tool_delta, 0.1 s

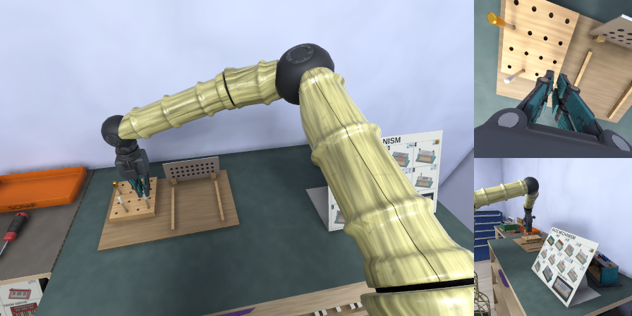R -314 572 506, 0 100 1, 98 0 21, 9. Base. Head -5 41. Camera 692, 0 65 76, 100 0 0

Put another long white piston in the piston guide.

R500500494500500500499 B500500500
